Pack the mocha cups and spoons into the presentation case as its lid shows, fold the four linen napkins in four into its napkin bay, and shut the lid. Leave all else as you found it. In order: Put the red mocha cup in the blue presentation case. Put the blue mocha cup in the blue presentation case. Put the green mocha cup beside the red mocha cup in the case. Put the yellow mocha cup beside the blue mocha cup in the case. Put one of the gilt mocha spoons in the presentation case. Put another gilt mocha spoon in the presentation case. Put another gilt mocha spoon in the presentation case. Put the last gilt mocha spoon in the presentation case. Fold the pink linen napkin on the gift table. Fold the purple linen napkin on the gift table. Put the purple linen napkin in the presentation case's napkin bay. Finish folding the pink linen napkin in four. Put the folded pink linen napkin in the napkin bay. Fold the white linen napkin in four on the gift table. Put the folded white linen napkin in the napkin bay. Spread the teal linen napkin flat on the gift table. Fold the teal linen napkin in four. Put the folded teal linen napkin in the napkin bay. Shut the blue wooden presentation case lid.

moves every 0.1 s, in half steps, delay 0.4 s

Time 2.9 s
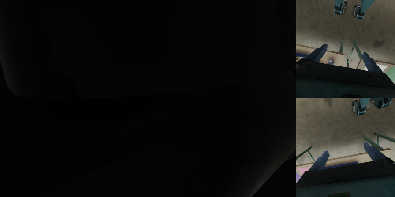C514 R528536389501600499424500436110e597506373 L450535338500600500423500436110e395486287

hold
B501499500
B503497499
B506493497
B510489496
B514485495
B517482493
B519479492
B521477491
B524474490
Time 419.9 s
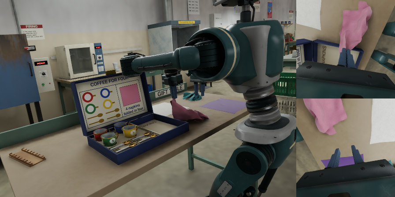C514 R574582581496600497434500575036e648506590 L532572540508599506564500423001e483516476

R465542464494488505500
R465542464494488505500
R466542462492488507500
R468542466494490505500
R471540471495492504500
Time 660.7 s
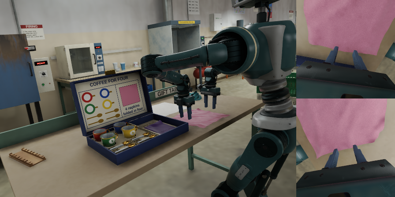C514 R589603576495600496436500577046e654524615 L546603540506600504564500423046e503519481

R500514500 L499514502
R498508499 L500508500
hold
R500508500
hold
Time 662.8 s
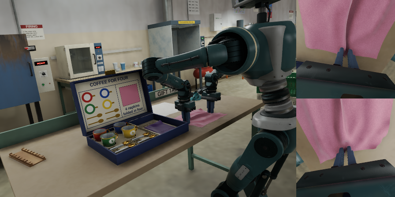C514 R590610575495600495436500577011e652528614 L547610540506600504564500423010e503522482

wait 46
R502502501 L500502500
R502498501 L500498500
R502492501 L500492500500500500495
R500486500 L501486498
R500486500 L501484498
R500490500 L500490500
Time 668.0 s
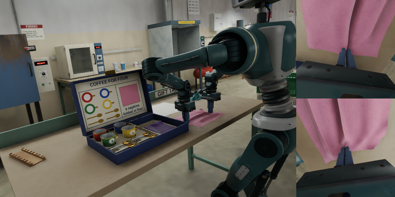C514 R589610575495600495436500577002e652528614 L547610540506600504564500423005e503522482

R500494500 L499494502
hold
hold
R500500500
hold
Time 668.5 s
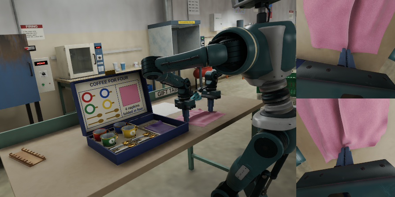C514 R590607575495600495436500577002e653526614 L547607540506600504564500423002e503521482

R500498500 L501500498
R501494498 L501494498
R502486497 L502486497
R505474494498500499500 L505474494498500499500
R506464492497500498500 L507464490497500498500
R510458490497500498500 L510458490495500496500
R511456488497500498500 L513456490495500496500
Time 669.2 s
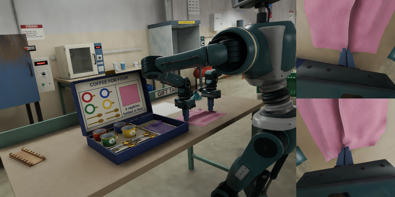C514 R590606575495600495436500577002e653526614 L547606540506600504564500423002e503520481

R513456485495500496500 L512456487495500496500
R516458485495500496500e508474503 L516458485495500496500
R517460483495500496500 L517460483495500496500
R517460483495500496500 L520460483495500496500
R520462480495500496500 L521460481496500495500
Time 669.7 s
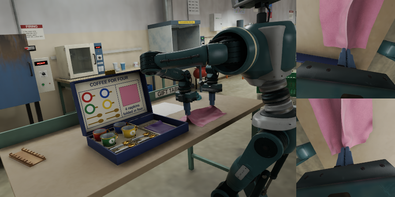C514 R592594572497600492436504577002e655520615 L550594537508600501564496423002e502515479

R523464479495500496500 L521462481495500496500
R525466479496500495500 L521466478495500496500
R525466479496500495500 L525468476495500496500e501480498
R528470476495500496500 L527472473495500496500e500478497
R530476473495500496500 L530474473495500496500e502486501
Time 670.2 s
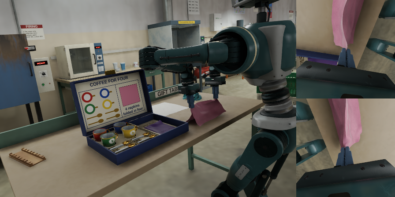C514 R597585568500599489436509577002e657516616 L554585532511599498564491423002e502511477

R530480473495500496500 L530480473496500495500e499494494
R527486473495500496500 L527486473496500495500
R521490478495500496500 L521490478495500496500
R515494486 L515494486
R508498493 L508498493
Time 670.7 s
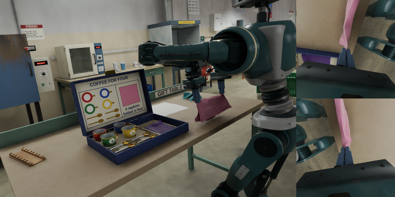C514 R604577561503599485437514576002e660512616 L561577526514599494563486424002e501506477

hold
L500500500
hold
hold
hold
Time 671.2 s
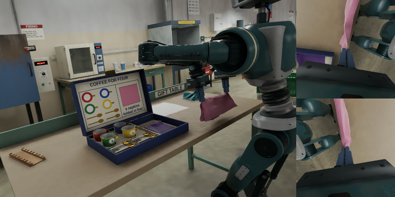C514 R608575557505598483437517576002e662512616 L565575522516598492563483424002e502506476

hold
hold
hold
R499504502 L499504502
R496508505 L496508505
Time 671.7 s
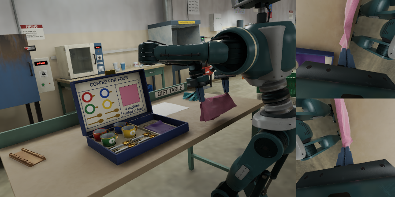C514 R608575557505598483437517576002e662512616 L565575522516598492563483424002e502506476

R492514511498500499500 L490514510498500499500
R488520516 L488520513
R487524518 L485524517
R485524517 L486522519
R483520520498500499500e491500498 L485520521500500497500
R482518521e491500498 L483520520
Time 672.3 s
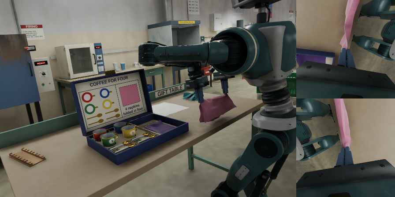C514 R607577559505598482437517576002e662513616 L564577523516598491563482424002e502507477

R482518521498500499500 L480518520498500499500
R483518523498500499500 L482518521
R482514524497500498500 L482514524497500498500
R481514523 L481514523497500498500
R481514523497500498500 L481514523497500498500
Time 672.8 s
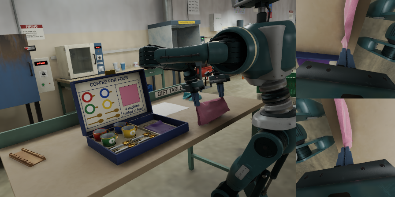C514 R603583564506598481437519576002e661515616 L560583528518598490563481424002e502510478

R482514521 L481514523497500498500
R481512523497500498500 L481512523497500498500
R481512523497500498500 L481512523497500498500
R482514524497500498500 L481514523498500496500
R483514523496500495500 L483514523498500496500
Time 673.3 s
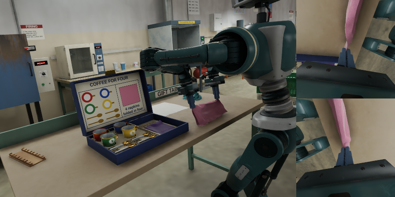C514 R598587570508597478438522575002e659517616 L555587534519597487562478425002e502512481

R482514521496500495500 L483514523495500496500
R482514521495500496500 L481514523495500496500
R482516521495500496500 L482516521495500496500
R482516521495500496500 L482516521495500496500
R482516521495500496500 L482516521495500496500
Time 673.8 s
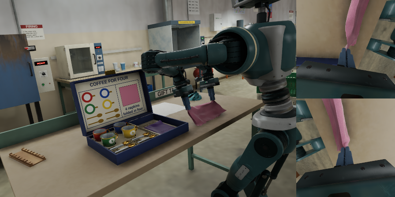C514 R593590576512596475439527574002e656519615 L550590540522596484561474426002e503515484

R483516523495500496500 L482516521495500496500
R485518521494500495500 L483518520494500495500
R483520520494500495500 L486518519495500494500
R483520520495500496500 L484520518495500494500
R484518518495500496500 L484520518494500495500
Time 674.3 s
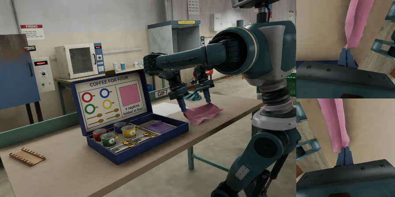C514 R588595582515594471440532573002e651522615 L545595546526594480560468427002e505518490

R484520518494500495500 L483520520495500496500
R486522519494500495500 L486520519495500496500
R485522517495500496500 L485522517495500496500
R487520515496500495500 L485520517495500496500
R489514512 L490516513497500498500
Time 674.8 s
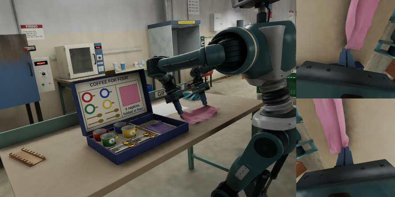C514 R584600587519592466441539571002e645525613 L541600551530592474559461429002e508523495

R494508508498500499500 L494510508498500499500
R499504504 L498504503498500499500
hold
hold
hold
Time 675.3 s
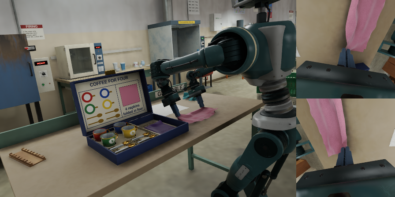C514 R581605591523590462443544569002e639529610 L537605555533590471557456431002e512527501

R500502500500500500516 L500502500500500500516
R499504502
R500506500 L500504500
R500504500 L500506500
hold
hold
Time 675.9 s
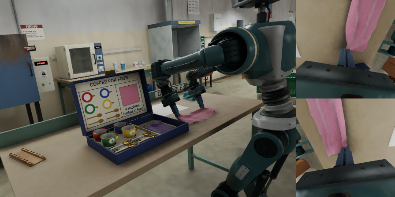C514 R581605591522590462443544569008e639530610 L537605556534589470557456431006e513528502

hold
R499502502 L498500503502500501500
R495502506502500501500 L495502506503500502500
R490504510505500504500 L490502510505500504500
R487504515508500506500 L487504515506500505500
R484504518510500507500 L484504518508500506500
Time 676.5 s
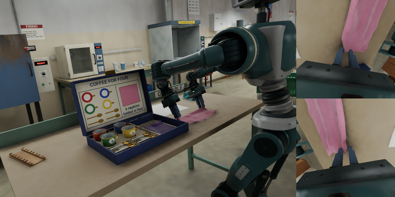C514 R581606591523590462443544569018e638530610 L537606556534589470557456431018e513528502

R486504519510500507500 L486504519508500509500e501488506
R487500518508500506500 L487500518508500509500
R488494516507500508500 L488494513510500507500
R491482508507500508500 L491482508508500506500
R498472503508500506500 L496472502506500505500
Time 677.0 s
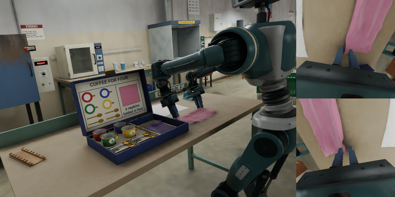C514 R578607594519592466441538571018e638530609 L535607559531592475558461429018e513528503

R504468495508500506500 L505468496508500506500
R510468490508500506512e528470513 L508468489508500509512
R516468482511500508500 L514468481510500510500
R522468474514500511500 L522468474513500510500
R525472469513500512500 L525470469513500510500
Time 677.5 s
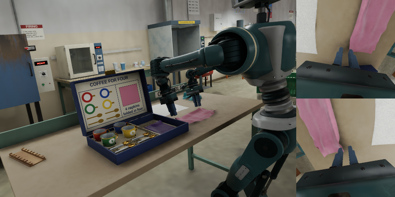C514 R575604597514595473439530573018e639527611 L532604562525595481560470426018e512524502

R524472471512500511500 L524474471512500511500
R518480479508500506500 L518480479508500509500
R510486487505500504500 L511486488506500505500
R505494494503500502500 L505494494
hold
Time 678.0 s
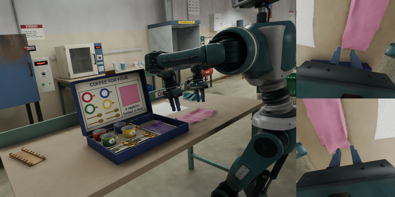C514 R580595592505598483437516576030e648520614 L537595556516598492562483424030e506516493

hold
hold
R501502498500496500480 L500502500500494500480
R505502496502490501500 L502502497500488503500
R508502493503478502500 L503502492499478504500
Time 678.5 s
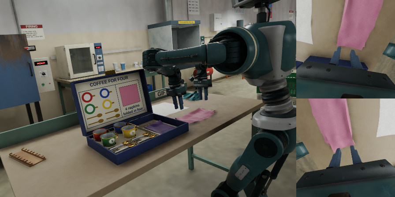C514 R583592589501599488436509577030e652518615 L539592553512599497563490423030e505513489

R510502493503470502500 L504500491501470506500
R513502490506464502500 L504502491501464506500
R514502491506462502500 L504502491501464506500
R513502490506462502500 L506502489501462506500
R513502490505464504500 L506502489501462506500
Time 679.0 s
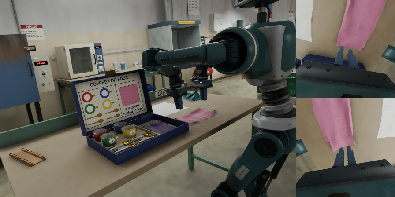C514 R583592588501599489430508571009e652518615 L540592552511599498570491429010e504513488

R514502488505462504500 L506502489500462507500
R513502490505462504500 L506502489500462507500
R511504488506462502500e502492501 L507504490501462506500
R511506486504464501500e497492500 L508506489500462503500
R509508482503462500500 L510510490499462502500
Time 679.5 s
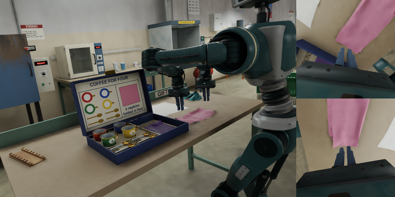C514 R587593585501600494410503544009e653517615 L541593550505600501590496456010e504513486

R507510480502462501500 L513512492499462502500
R507510480502462501500 L515510493498462499500e502504507
R508512479501462498500 L516510492498462499500
R508512479501462498500 L513512492498462499500
R507512478500462500500 L513512492500462500500
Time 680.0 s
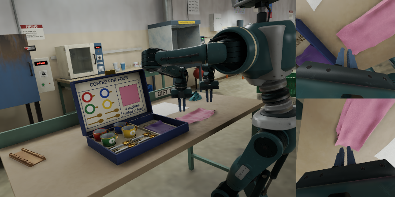C514 R590594582500600499401500511009e654516615 L543594547501600502599500490010e504513486

R507512478502462501500 L515512493499462502500
R503516475503464500500 L518516493499464502500
R500522470501464498500 L521522495498466499500
R496526465500466500500 L522526497501466498500
R496528462500466500500 L521528498500466500500
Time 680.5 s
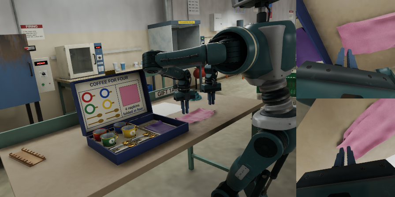C514 R592597576500600499403500476009e652517615 L547597545500600501597499525010e504516487

R495528464500468500500 L521528498500470500500
R495526476500480500500 L516526499500480500500
R500524487500490500500 L508522499500490500500
R501522496 L503520500e502506504
R498520499 L500516500e502504504
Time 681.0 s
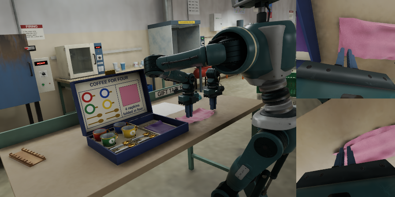C514 R592603568500600500416500446009e645520613 L552603544500600500584500554010e506521490

R499516502e494502498 L499512502e500502503
R500510500 L500508500
L500504500
hold
hold
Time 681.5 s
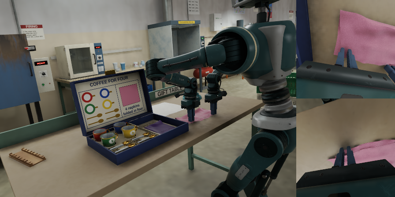C514 R591609564500600500422500437009e641524612 L554609543500600500578500562010e507524492

L498502499
L497502498
L494502495
L490502493
L489502492
L486502492
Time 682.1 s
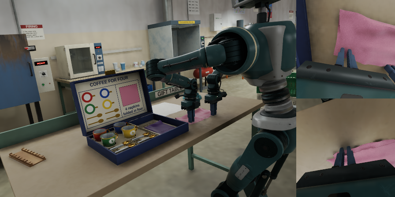C514 R591610564499600501422500437009e641524612 L554610543500600500578500562010e507525492

L486502492
L489502492
L492502494
L494502495
hold
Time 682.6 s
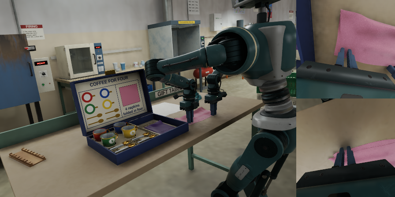C514 R591610564499600501422500437009e641524612 L552610542500600500578500562010e506524490

hold
hold
R502500501 L498494499
R502494501 L498486499
R500482500 L499474502
R498472499500500500538 L499464504500500500538
